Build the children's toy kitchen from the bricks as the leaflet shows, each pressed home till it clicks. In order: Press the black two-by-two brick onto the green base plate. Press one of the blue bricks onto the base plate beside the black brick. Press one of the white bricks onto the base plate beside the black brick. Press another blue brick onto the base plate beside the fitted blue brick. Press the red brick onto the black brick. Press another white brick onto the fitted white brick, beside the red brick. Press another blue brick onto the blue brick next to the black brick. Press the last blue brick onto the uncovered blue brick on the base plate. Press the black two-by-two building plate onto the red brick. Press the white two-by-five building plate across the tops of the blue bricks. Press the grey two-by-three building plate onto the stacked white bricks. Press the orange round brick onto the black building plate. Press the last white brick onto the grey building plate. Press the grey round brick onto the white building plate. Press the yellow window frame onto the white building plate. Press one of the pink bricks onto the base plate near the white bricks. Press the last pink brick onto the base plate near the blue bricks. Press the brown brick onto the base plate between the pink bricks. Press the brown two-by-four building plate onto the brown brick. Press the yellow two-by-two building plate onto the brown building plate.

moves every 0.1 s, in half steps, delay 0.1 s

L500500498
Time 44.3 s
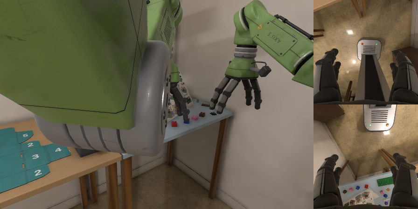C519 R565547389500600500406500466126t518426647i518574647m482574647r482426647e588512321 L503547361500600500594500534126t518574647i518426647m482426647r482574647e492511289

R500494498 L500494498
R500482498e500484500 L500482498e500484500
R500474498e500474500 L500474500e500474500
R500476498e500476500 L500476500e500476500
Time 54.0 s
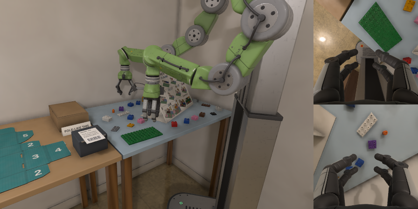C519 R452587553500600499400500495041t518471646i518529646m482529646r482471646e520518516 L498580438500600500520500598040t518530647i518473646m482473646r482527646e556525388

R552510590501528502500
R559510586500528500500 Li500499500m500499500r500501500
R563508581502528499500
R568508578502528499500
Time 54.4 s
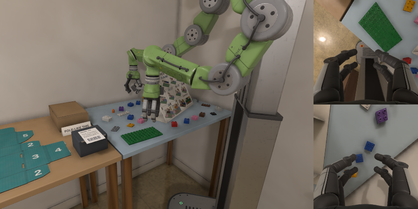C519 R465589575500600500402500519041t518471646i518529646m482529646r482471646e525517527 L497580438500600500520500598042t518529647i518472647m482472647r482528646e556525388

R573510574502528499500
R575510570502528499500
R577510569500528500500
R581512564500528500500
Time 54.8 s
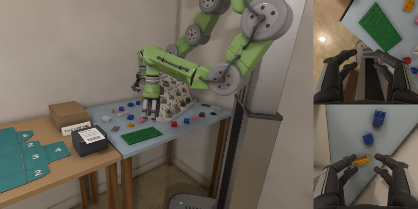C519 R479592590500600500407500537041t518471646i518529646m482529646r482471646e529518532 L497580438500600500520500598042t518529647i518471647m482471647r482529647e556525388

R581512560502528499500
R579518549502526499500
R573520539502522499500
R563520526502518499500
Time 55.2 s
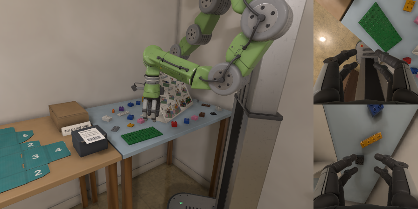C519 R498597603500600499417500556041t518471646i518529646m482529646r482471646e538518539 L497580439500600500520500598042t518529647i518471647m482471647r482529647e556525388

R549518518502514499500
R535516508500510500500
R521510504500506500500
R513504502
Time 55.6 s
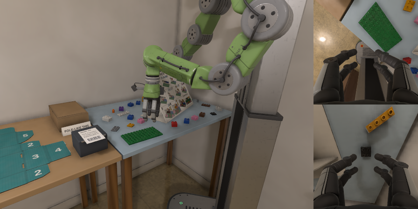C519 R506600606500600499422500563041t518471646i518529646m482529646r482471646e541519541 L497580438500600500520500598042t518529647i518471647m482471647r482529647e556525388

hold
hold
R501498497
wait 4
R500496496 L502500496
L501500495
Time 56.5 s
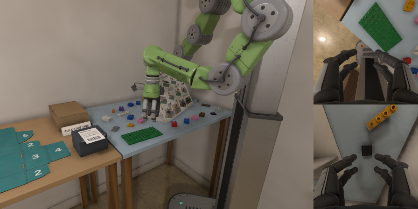C519 R506601607500600499422500563041t518471646i518529646m482529646r482471646e541519541 L497580438500600500520500598042t518529647i518471647m482471647r482529647e556525388

hold
hold
hold
R501502497
R498510497503500501500
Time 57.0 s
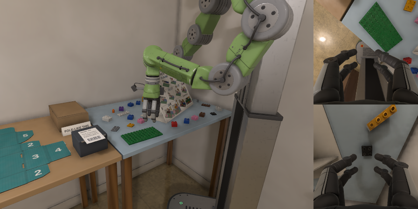C519 R506600606500600499422500563041t518471646i518529646m482529646r482471646e541519541 L497580438500600500520500598042t518529647i518471647m482471647r482529647e556525388

R494520497
R493526495501498502500
R495528499
R499528498
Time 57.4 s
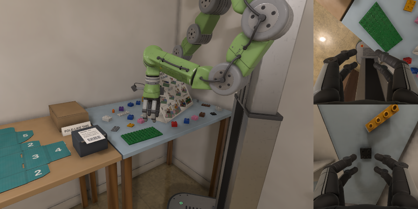C519 R504606606500600500422500562041t518471646i518529646m482529646r482471646e540518542 L497580438500600500520500598042t518529647i518471647m482471647r482529647e556525388

R501520497
R502512496t500502500i500498500m500498500r500502500
R502504499502500499500t500505500i500496500m500496500r500504500
R502502496
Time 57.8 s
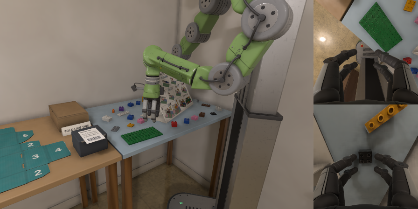C519 R504610606500600500422499562040t518472646i518528646m482528646r482472646e539517543 L497580438500600500520500598042t518529647i518471647m482471647r482529647e556525388

Rt500505500i500496500m500496500r500504500
Rt500505500i500496500m500496500r500504500
Ri500496500m500496500r500504500
Rt500499500i500501500m500496500r500504500
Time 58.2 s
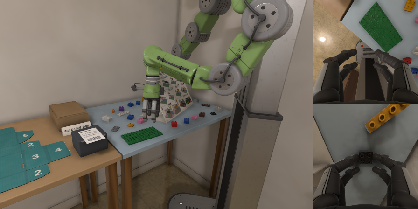C519 R504610606500600501422500562030t518478647i518524646m482523646r482477646e539517543 L497580438500600500520500598042t518529647i518471647m482471647r482529647e556525388

Rt500499500i500501500m500496500r500504500
Rm500496501r500504501
Rm500496500r500504500
Rm500496500r500504500
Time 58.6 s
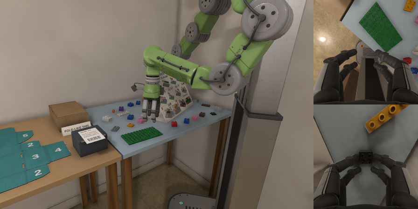C519 R504610606500600501422500562031t518477647i518525646m482519647r482481647e539517543 L497580438500600500520500598042t518529647i518471647m482471647r482529647e556525388

Rm500495500r500505500
Rm500495500r500505500
Rm500495500r500505500
Rm500495500r500505500
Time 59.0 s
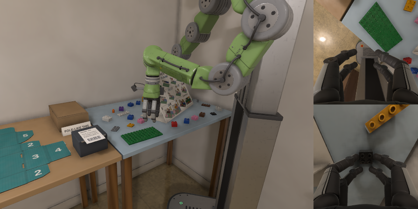C519 R504610606500600501422500562031t518477647i518525646m482514647r482486647e539517543 L497580438500600500520500598042t518529647i518471647m482471647r482529646e556525388

Rm500495500r500505500
Rm500495500r500505500
Rm500495500r500505500
Rt500501500i500499500m500499500r500501500
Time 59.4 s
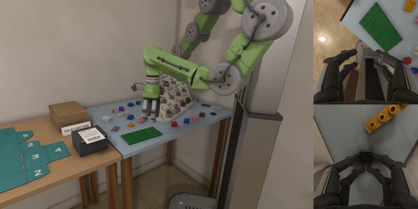C519 R504610606500600501422500562031t518477647i518525646m482508647r482492647e539517543 L497580438500600500520500598042t518529647i518471647m482471647r482529647e556525388

R502492499t500513496i500483495m500485492r500515492
R502486499t500502500i500498500m500497500r500503500
R501476497t500505498i500493498m500492497r500508497
R502470496t500516494i500478492m500478488r500522488
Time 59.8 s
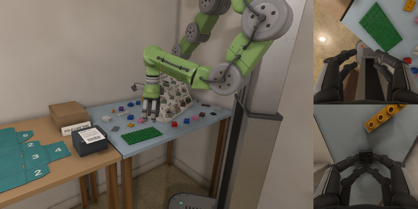C519 R504609606500600501422500562028t518479647i518523646m482506647r482494647e540518542 L497580438500600500520500598042t518529647i518471647m482471647r482529647e556525388

R501466497t500526488i500463482m500465475r500535475
R502468499t500528486i500461479m500463472r500537472
R501474497t500528486i500460479m500463473r500537473
R501484497i500461479m500463473
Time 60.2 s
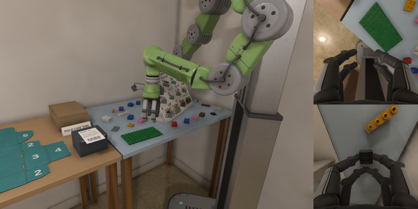C519 R504602606500600501422499562025t518481646i518522646m482505646r482495645e541519540 L497580438500600500520500598042t518529647i518471647m482471647r482529646e556525388

R502492499
hold
hold
hold
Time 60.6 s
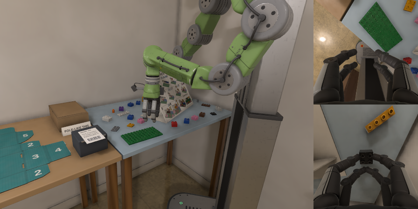C519 R504601606500600501422500562025t518481646i518522646m482505646r482495646e541519540 L497580438500600500520500598042t518529647i518471647m482471647r482529647e556525388

R495492496
R487484494500498500500
R475474489500494500500
R462466483500492500500
R446464471500488500500
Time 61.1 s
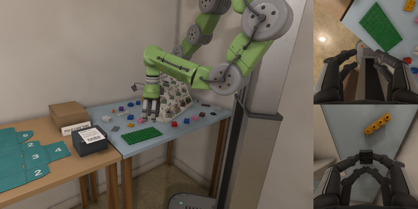C519 R500597605500600501420500560025t518481646i518522646m482505646r482495646e539519539 L497580438500600500520500598042t518529647i518471647m482471647r482529647e556525388

R429468458500484500500
R421478447500482500500
R419492436498480501500
R421498430498480501500
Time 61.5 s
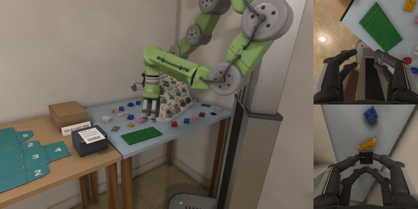C519 R485592595500600501413500550025t518481646i518522646m482505646r482495646e532518534 L497580438500600500520500598042t518529647i518471647m482471647r482529647e556525388

R423500427500480500500
R428500424501480502500
R431500420499480503500
R434500418498480501500
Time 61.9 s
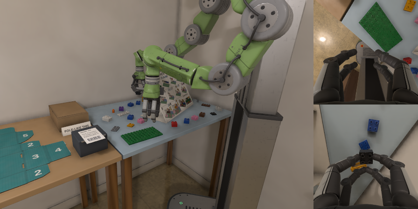C519 R468592579500600501407500536025t518481646i518522646m482505646r482495646e525518528 L497580438500600500520500598042t518529647i518471647m482471647r482529647e556525388

R439498415500480500500
R445500409500482500500
R450500406498482501500
R454500404498480501500
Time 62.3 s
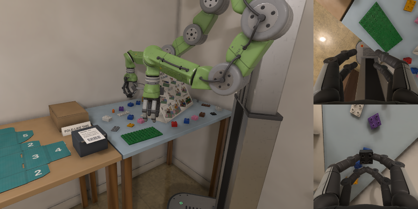C519 R455593560500600501403500523025t518481646i518522646m482505646r482495646e520519520 L497580438500600500520500598042t518529647i518471647m482471647r482529647e556525388

R456500403498480501500
R457500405500480500500
R458498404500480500500
R464498401498480501500
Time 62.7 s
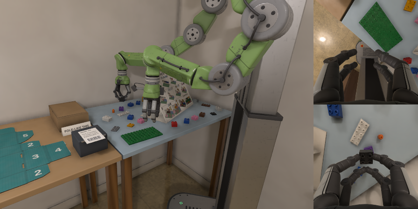C519 R446593542500600500400500509025t518481646i518522646m482505646r482495646e517519513 L497580438500600500520500598042t518529647i518471647m482471647r482529646e556525388

R476500398498480501500
R502500400498480501500
R529500402498480501500
R556502412500480500500e562534460 Le498502501
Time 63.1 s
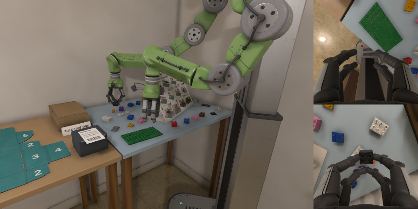C519 R442593518500600500400500492025t518481646i518522646m482505646r482495646e519522501 L497580438500600500520500598042t518529647i518471647m482471647r482529647e556525388

R572500424500480500500
R583500436498480501500
R589502446498480501500
R587502459499482498500
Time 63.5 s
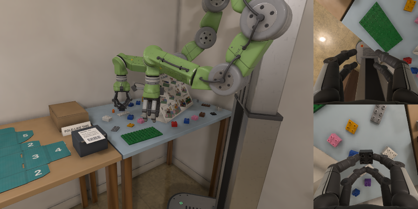C519 R458593502499600500403499477025t518481646i518522646m482505646r482495646e538530495 L497580438500600500520500598042t518529647i518471647m482471647r482529647e556525388

R580502467499484498500
R570502481499488498500
R558502489499490498500
R542502497499492498500
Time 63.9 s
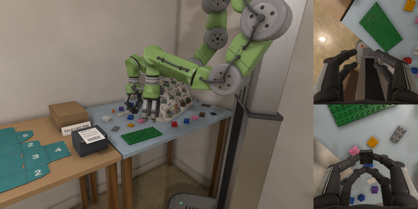C519 R474594496499600500406499467025t518481646i518522646m482505646r482495646e553533493 L497580438500600500520500598042t518529647i518471647m482471647r482529647e556525388

R527500498500494500500
R513500499
R506500499
R503500501
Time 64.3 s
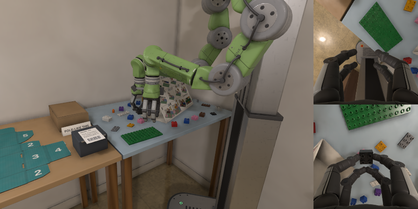C519 R479594496499600500407499463025t518481646i518522646m482505646r482495646e556534493 L497580438500600500520500598042t518529647i518471647m482471647r482529646e556525388

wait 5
R503500501
hold
hold
hold
B500502499
